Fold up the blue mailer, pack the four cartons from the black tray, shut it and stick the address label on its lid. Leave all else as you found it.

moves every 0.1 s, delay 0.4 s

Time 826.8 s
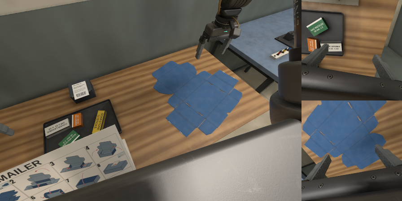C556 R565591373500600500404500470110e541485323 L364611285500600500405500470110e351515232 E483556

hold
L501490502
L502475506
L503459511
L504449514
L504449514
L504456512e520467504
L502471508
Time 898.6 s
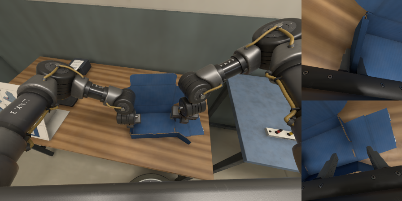C553 R538647331500596527599504487072e585547334 L475671340498593538600500506009e424575327 E498553

R506502475488532502500
R505502471488532500500e507503498
R506503466488532498500e506505499
R507504462488532497500e505508499
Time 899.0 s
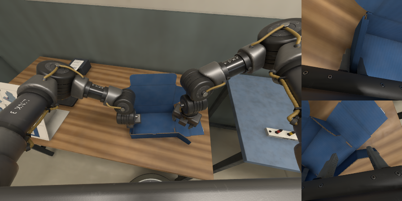C553 R540647324502599511583504445072e588548333 L475671340498593538600500506009e424575327 E498553

R507506459487532496500
R507509459488530496500
R505524468494524497500
R504541479502516498500
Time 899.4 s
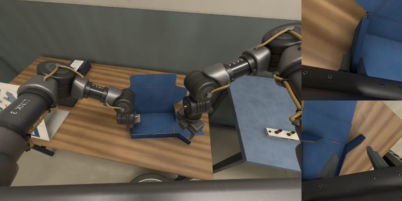C553 R542648312503600494552494415072e591550332 L474671340498593538600500506009e424575327 E498553

R503548490507508500500
R503543500510503501500
R512530513512501501500e510521492
R520517526514500501500
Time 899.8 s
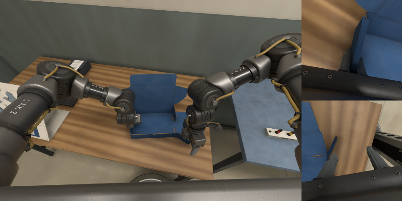C553 R545652297502598480514479403072e594557331 L474671340498593538600500506009e424575327 E498553

R522508536515500501500
R515505541514500501500
R500502543509500500500
R485500543502500500500
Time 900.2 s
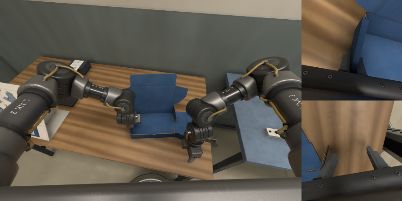C553 R547668296501600491507491401072e595572328 L474671340498593538600500506009e424575327 E498553

R468499537497500500500
R458498528494500500500e459494515
R452498513494500500500e452495516
R455498501495500499500e455500512
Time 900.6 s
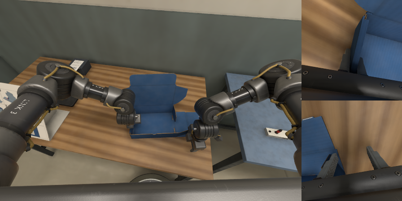C553 R553671311500600509507509401072e602571326 L474671340498593538600500506009e423575327 E498553

R470499496e471504506
R487500498498500500500e488502502
hold
hold
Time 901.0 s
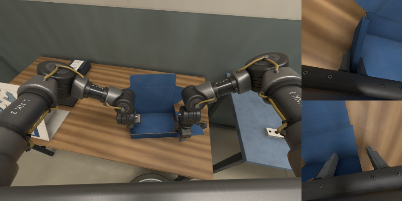C553 R538670321500600503507503400072e589569331 L474671340498593538600500507009e424575327 E498553

hold
hold
hold
R500500500
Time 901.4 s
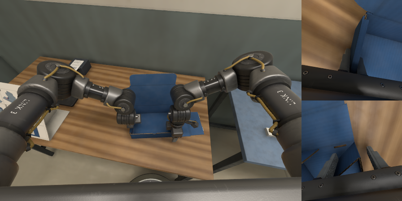C553 R531670320500600500507500400072e581569332 L474671340498593538600500507009e424575327 E498553

hold
hold
R499501500
hold
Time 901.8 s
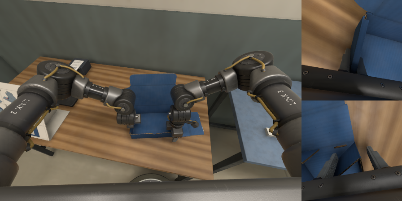C553 R531670320500600500507500400072e582569332 L474671340498593538600500507009e424575327 E498553

hold
hold
R498494498500500500460 L499504502
R495488496501500500460 L498500502
